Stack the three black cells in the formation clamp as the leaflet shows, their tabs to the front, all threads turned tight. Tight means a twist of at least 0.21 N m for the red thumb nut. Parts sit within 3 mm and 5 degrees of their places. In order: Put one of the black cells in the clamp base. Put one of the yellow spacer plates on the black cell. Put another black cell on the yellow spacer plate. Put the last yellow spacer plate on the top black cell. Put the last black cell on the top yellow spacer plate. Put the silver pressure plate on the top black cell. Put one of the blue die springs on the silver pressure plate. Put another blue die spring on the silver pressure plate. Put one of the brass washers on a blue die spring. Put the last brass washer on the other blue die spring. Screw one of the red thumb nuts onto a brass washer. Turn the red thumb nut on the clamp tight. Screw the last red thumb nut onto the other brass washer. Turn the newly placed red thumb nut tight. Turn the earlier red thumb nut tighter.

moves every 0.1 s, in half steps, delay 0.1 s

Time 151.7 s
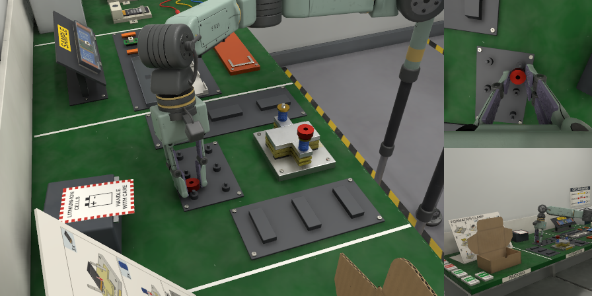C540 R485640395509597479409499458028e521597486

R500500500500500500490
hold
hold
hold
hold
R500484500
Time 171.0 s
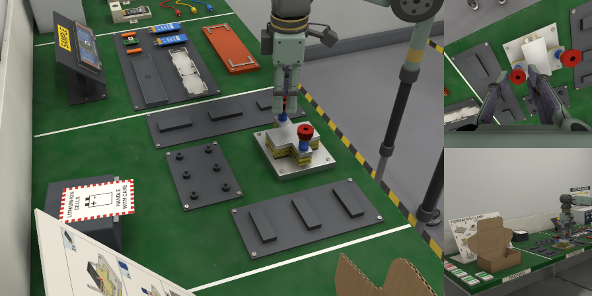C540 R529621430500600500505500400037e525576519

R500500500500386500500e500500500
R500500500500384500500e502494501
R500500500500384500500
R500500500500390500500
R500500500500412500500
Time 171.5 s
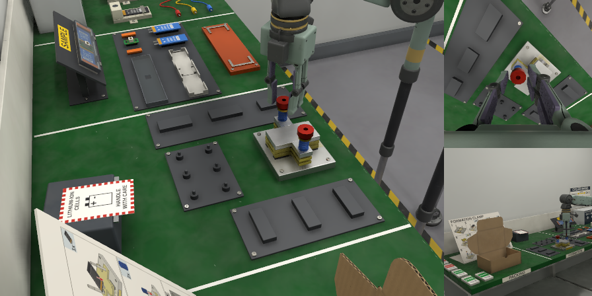C540 R529621430500600500589500455037e525576519

R500500500500442500500
R500500500500470500500
R500500500500490500500
hold
hold
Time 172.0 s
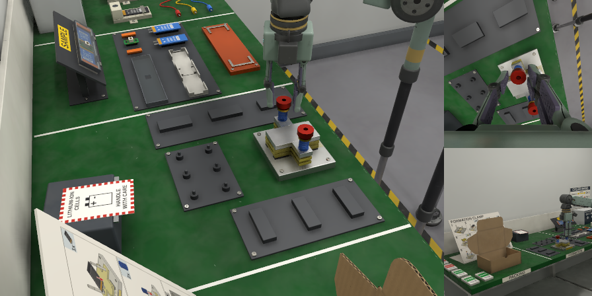C540 R529621430500600500600500490037e523581518

R500500500500500500484
hold
hold
hold
hold
hold
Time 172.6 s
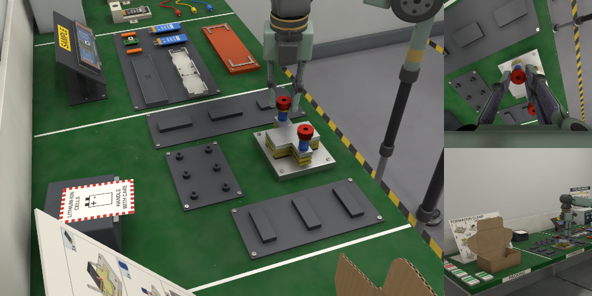C540 R529621430500600500600500490028e523581518

R500500500500500500490
hold
R500500500500506500500
R500500500500522500500
R500500500500546500500
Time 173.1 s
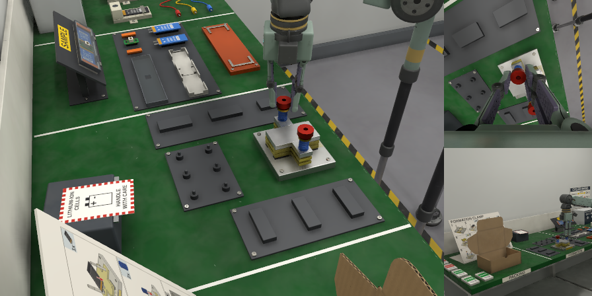C540 R529621430500600500599500489027e523581518

R500500500500576500500
R500502500500600500500e512460507
R500502500500610500500
R500502500500612500500
R501502498500616500500
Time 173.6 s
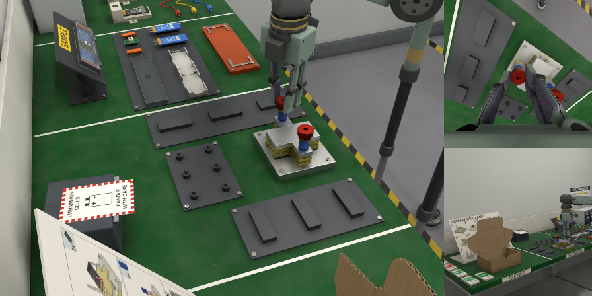C540 R529621430500600500568500427027e526573520

R501502498500614500500
R499502497500618500500e507482499
R498502499500616500500e503492499
R498502499500616500500e497506498
R499502497500616500500e498502499
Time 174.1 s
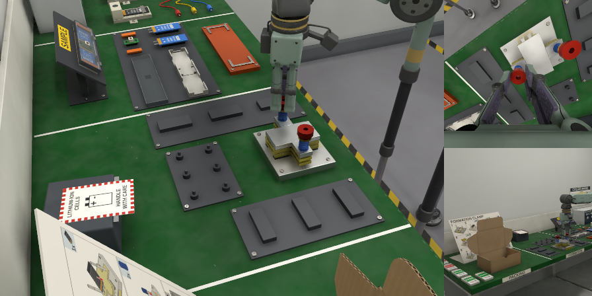C540 R529621430500600500469500405027e528566521

R499502497500618500500e497508498
R498502499500616500500e501498498
R498502499500614500500e500500500
R498502499500616500500e500500500
R498502499500616500500e498502499
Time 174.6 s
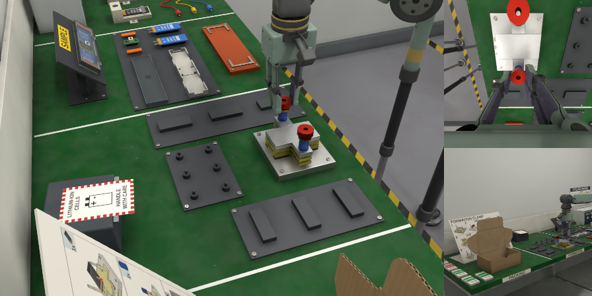C540 R529621430500600500402500480027e528567520

R498502499500616500500e498502499
R498502499500616500500e498504499
R498502499500614500500e498504499
R498502499500618500500e503494499
R498502499500616500500e500502500
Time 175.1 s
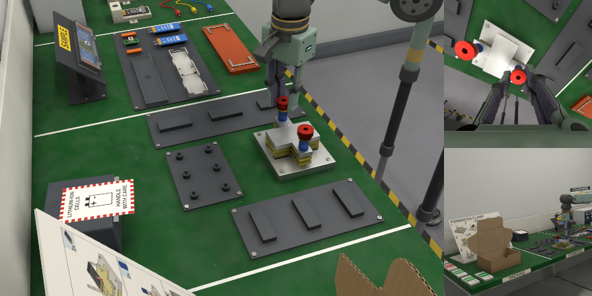C540 R529621430500600500435500576027e528567520

R498502499500616500500e501500503
R497502501500616500500e497506501
R500502500500616500500e499500502
R500502500500612500500e497508501
R500502500500612500500
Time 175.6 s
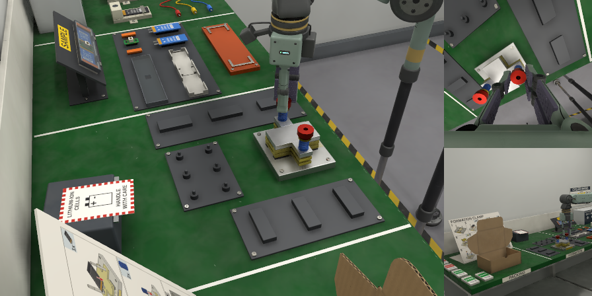C540 R529621430500600500535500594027e528566520

R500502500500600500500e509480500
R500502500500574500500
R500502500500546500500
R500502500500520500500
R500502500500506500500
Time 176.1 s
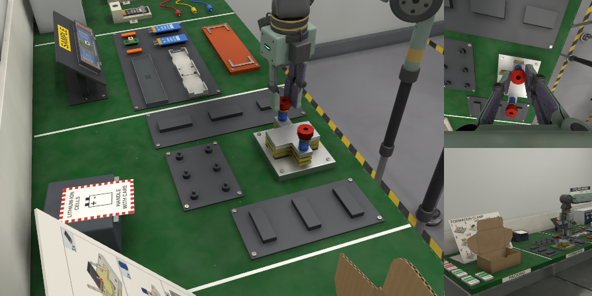C540 R529621430500600500590500544027e530563520

hold
hold
R500502500500498500510
hold
hold
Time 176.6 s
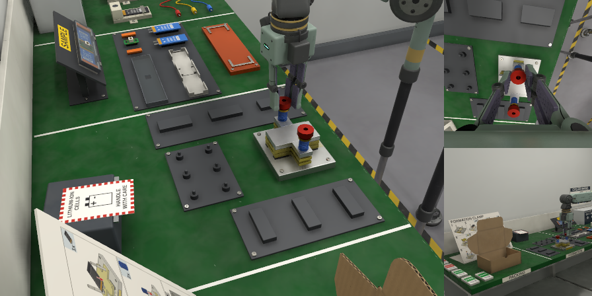C540 R529621430500600500591500541027e530562520

hold
hold
hold
R500498500500494500500
R500498500500478500500
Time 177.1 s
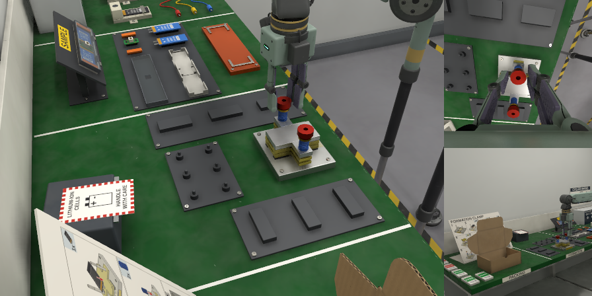C540 R529622430500600500591500542037e530562521

R500500500500456500500
R500500500500424500500
R500500500500402500500e483542497
R500502500500392500500
R500502500500386500500
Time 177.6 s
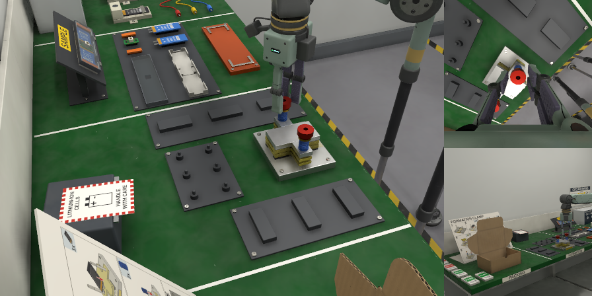C540 R529621430500600500550500587037e528568520

R500500500500384500500
R500500500500386500500
R500500500500386500500e497508498
R500500500499384502500
R500500500499384502500e500502500
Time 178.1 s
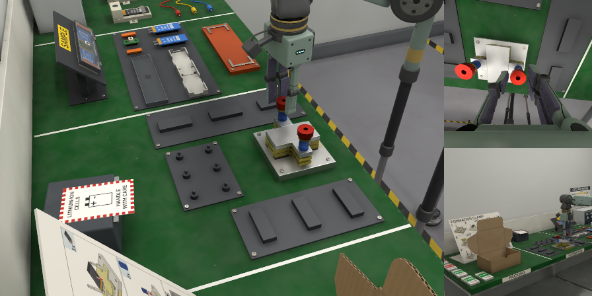C540 R529622430500600500449500586037e525576519

R500502500500384500500e501498498
R500500500500384500500e499502497
R500498500500382500500e502494501
R500500500500384500500
R500500500500386500500e500500500
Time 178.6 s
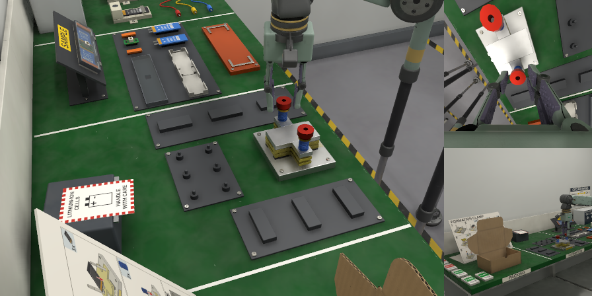C540 R529622430500600500400500497037e525576519

R500500500500386500500e501496498
R500500500502384501500e500496500
R500500500500382500500e502494501
R500502500500382500500
R500500500500382500500e502496501
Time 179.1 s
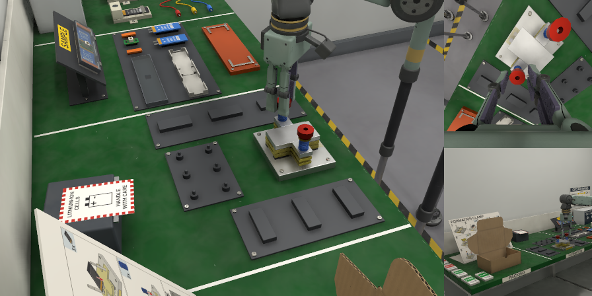C540 R529622430500600500454500411037e525576519

R500500500500386500500e502496501
R500500500500386500500
R500500500500386500500e500500500
R500500500500384500500
R500498500500386500500e501496503
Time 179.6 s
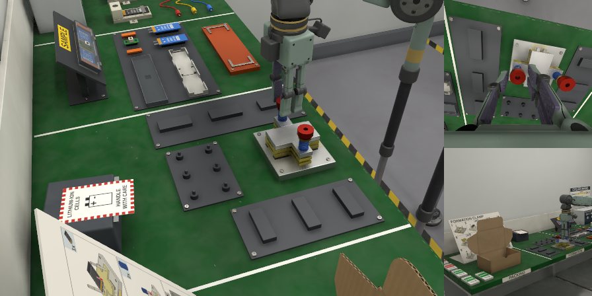C540 R529622430500600500555500416037e525577519

R500502500500388500500e502494501
R500500500500400500500
R500500500500430500500
R500500500500458500500
R500500500500480500500
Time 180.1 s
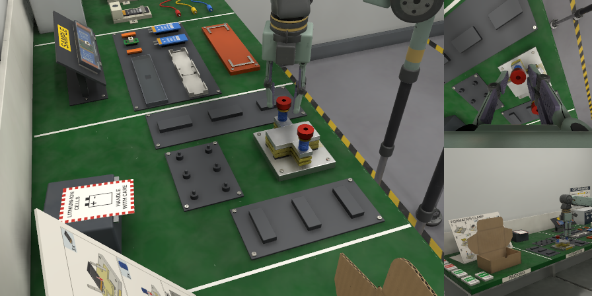C540 R529622430500600500599500485037e524578519

R500500500500494500500
hold
hold
R500500500500500500473
hold
hold
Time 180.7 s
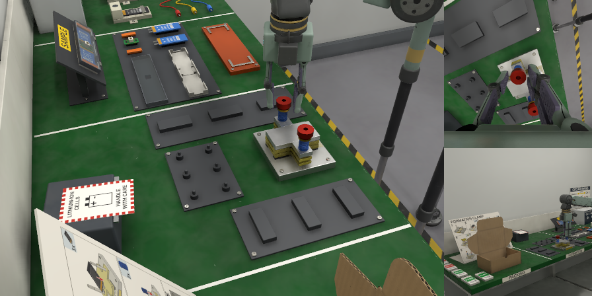C540 R529622430500600500600500491036e524579518

hold
hold
hold
hold
hold
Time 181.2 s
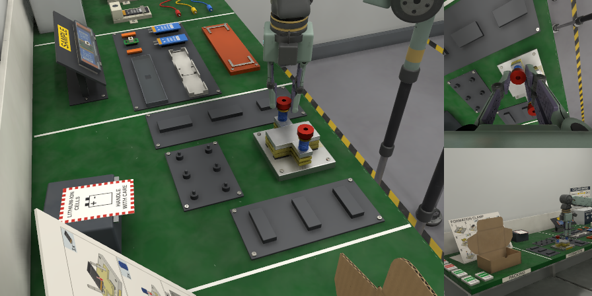C540 R529622430501600500600499490027e524579518

R500500500499506502500
R500500500499522502500
R500500500500546500500
R500500500502576501500
R500500500502598501500
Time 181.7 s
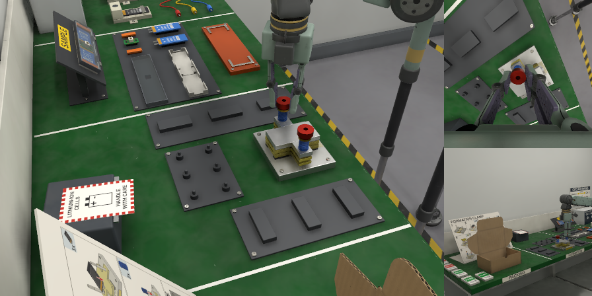C540 R529622430500600500594500467027e524578519

R500500500500612500500
R500500500500614500500e517454507
R500500500500616500500
R500500500500616500500e509476500
R500500500500616500500e503492499
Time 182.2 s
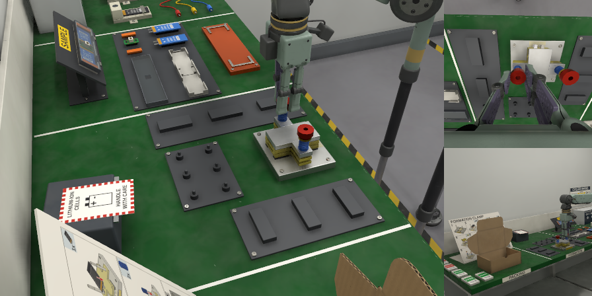C540 R529622430500600500521500402027e528568520

R500500500500618500500e498504499
R500500500500616500500e499502497
R500500500500616500500e498506496
R501500498500616500500e500498496
R501500498500618500500e503492499
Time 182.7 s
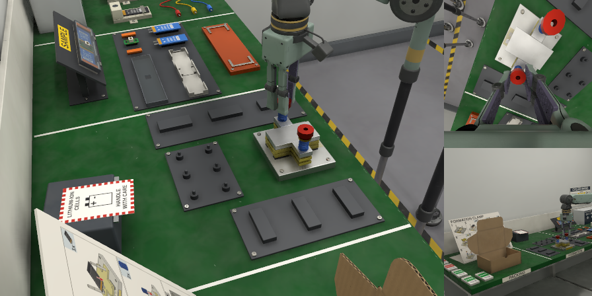C540 R529622430500600500425500434027e528568521

R499500497500618500500e501496498
R498500499500616500500e499500497
R498500499500618500500e498504499
R498500499500616500500e500500500
R499500497500618500500e498504499
